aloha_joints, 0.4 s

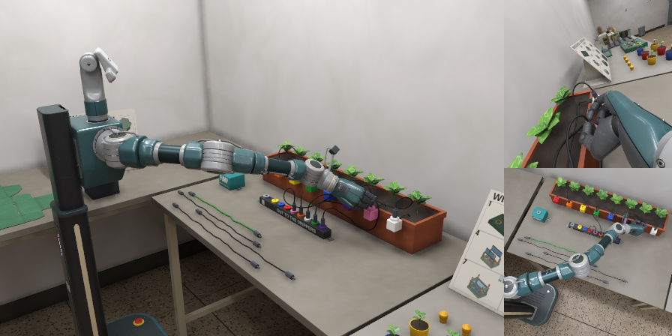R joints 92 53 -121 41 -138 34 -25, 718 -666 144, 84 -15 -53, -17 -98 0, 0, tips 19 37 104, 20 55 105, 7 43 72, -10 40 64, -21 39 58. Torso joints 628. Base. Camera -433 -1708 836, 51 78 -35, 83 -56 -4
[1.603, 0.932, -2.107, 0.718, -2.416, 0.585, -0.443, 0.00, 0.019, 0.037, 0.104, 0.020, 0.055, 0.105, 0.007, 0.043, 0.072, -0.010, 0.040, 0.064, -0.021, 0.039, 0.058, 0.628, 0.000, 0.000, 0.000]

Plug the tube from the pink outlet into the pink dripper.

[1.536, 0.895, -2.105, 0.660, -2.408, 0.555, -0.413, 0.00, 0.019, 0.043, 0.102, 0.021, 0.049, 0.104, 0.007, 0.043, 0.068, -0.010, 0.040, 0.060, -0.021, 0.039, 0.054, 0.626, 0.000, 0.000, 0.000]
